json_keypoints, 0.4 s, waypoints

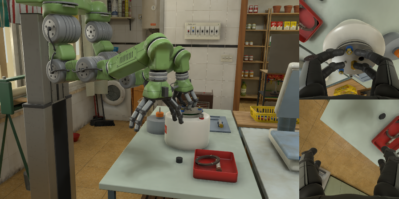R 506 -376 228, 0 1 -100, 76 66 0, 126, tips 19 -85 140, 18 85 140, -18 85 140, -18 -85 140. L 575 26 188, 12 14 -98, -76 65 0, 21, tips 19 19 131, 18 -18 131, -18 -18 131, -18 18 130. Base. Camera 646 -1236 503, -19 96 -21, 98 19 1
{"right": {"points": [506.5, -377.2, 348.4, 450.9, -424.2, 228.3, 561.2, -328.5, 228.6], "thumb": [18.6, -85.2, 139.8], "index": [18.4, 84.8, 139.8], "middle": [-18.4, 85.1, 139.8], "ring": [-18.4, -85.2, 139.7]}, "left": {"points": [560.5, 9.2, 305.4, 559.3, 39.6, 187.6, 590.5, 13.1, 187.5], "thumb": [18.9, 18.6, 131.1], "index": [18.4, -18.4, 130.6], "middle": [-18.4, -17.6, 130.6], "ring": [-18.4, 18.0, 130.3]}, "base": [0.0, 0.0, 0.000]}

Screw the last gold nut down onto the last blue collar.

{"right": {"points": [506.4, -376.9, 348.6, 450.8, -424.0, 228.4, 561.1, -328.2, 228.7], "thumb": [18.6, -84.7, 139.8], "index": [18.4, 85.0, 139.9], "middle": [-18.4, 84.9, 139.8], "ring": [-18.4, -84.8, 140.2]}, "left": {"points": [563.6, 8.6, 305.6, 542.8, 31.4, 187.8, 583.9, 31.1, 187.7], "thumb": [18.9, 18.5, 131.1], "index": [18.4, -18.9, 130.6], "middle": [-18.4, -17.1, 130.1], "ring": [-18.4, 18.0, 130.2]}, "base": [0.2, -0.1, 0.000]}
